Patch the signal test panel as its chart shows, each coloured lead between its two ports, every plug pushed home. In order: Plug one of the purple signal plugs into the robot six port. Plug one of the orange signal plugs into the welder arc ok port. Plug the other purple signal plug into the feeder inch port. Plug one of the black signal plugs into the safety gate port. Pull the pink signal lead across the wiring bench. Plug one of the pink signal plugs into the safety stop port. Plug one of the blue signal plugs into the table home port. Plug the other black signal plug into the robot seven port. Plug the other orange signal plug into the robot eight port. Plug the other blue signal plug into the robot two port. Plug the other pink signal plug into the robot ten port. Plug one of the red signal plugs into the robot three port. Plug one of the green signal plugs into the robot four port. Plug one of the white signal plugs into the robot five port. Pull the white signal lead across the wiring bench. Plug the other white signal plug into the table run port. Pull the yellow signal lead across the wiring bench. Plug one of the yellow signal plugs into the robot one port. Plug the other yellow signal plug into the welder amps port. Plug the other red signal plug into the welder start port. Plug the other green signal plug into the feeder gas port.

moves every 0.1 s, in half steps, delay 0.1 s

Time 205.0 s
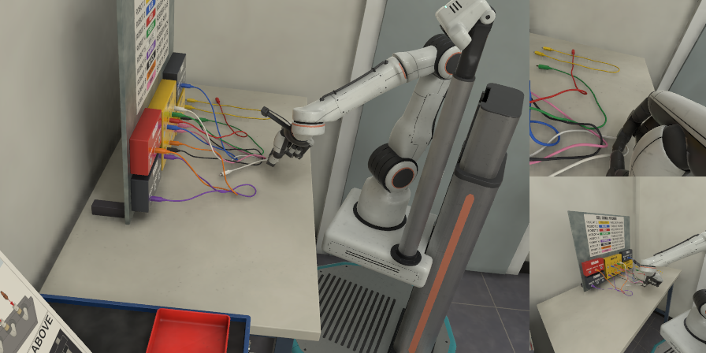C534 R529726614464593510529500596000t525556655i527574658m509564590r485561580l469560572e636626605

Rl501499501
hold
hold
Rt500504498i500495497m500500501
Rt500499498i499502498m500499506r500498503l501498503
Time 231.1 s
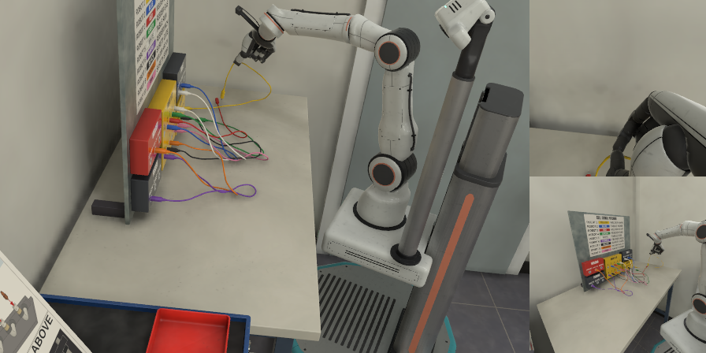C534 R496689715451587513525500597000t525556655i526574657m510564589r486561579l469559572e605627611

R517502502
R536506504500502500500
R552508508
R558512508500502500500i501493496
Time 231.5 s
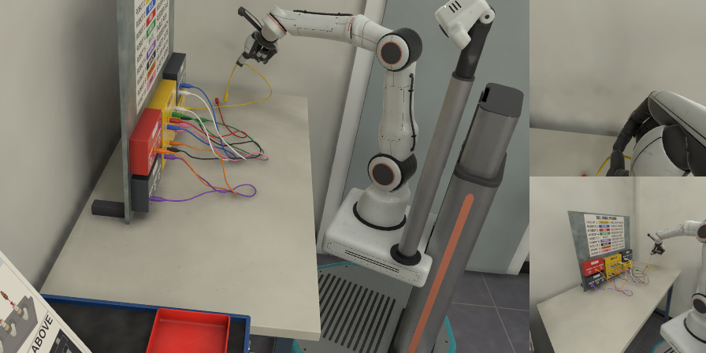C534 R500690715452587513526500597000t525556655i526574657m510564589r486561579l469559572e607626610

R563520508501504498500t501507496i502492495
R561526508501504498500t501509496i502491495
R556532505500504500500t501510495i502490494
R556536505500504500500i502489493
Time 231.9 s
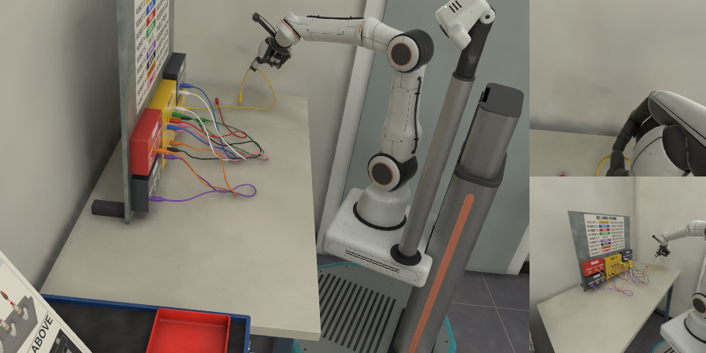C534 R512694717452587514528500596000t525556655i527574657m510564589r486561579l469559572e613625606

R551538505t501511494
R552542503501504498500
R550544502
R547544503500504500500
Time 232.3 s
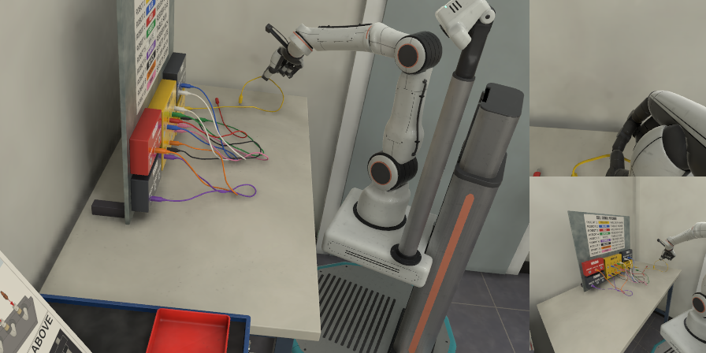C534 R524703718452587515530500595000t525557655i527574657m510564589r486561579l469559572e617625602

R547544503
R546546502498504499500
R544548501
R540550500501504498500
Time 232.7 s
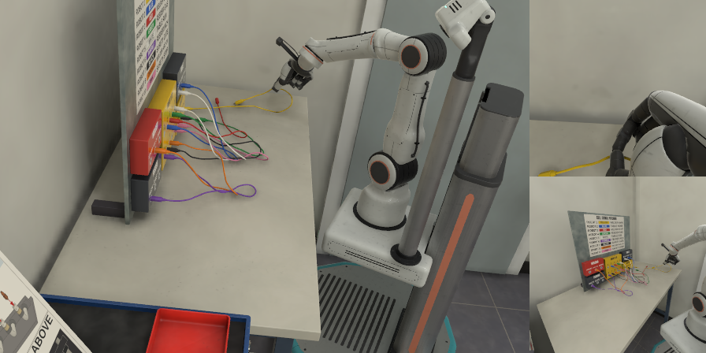C534 R534713719452586516532500595000t525557655i527574657m510564589r486561579l469559572e619625600

R538552501
R533550501500504500500
R529546501500504500500
R521534499
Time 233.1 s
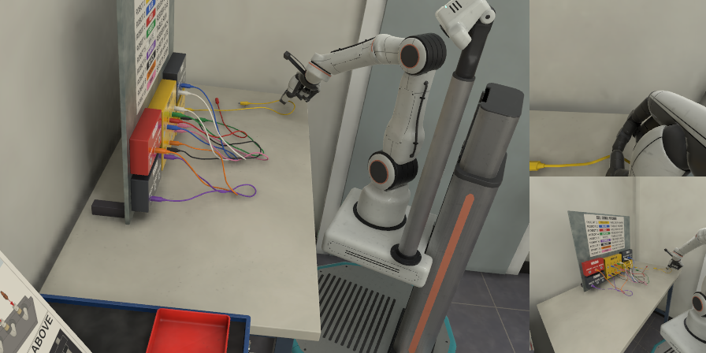C534 R542725719453587517534500594000t525557655i527574657m510564589r486561579l469559572e618625601

R512518499
hold
Rt500508496i501492495
Rt500505497i501494496
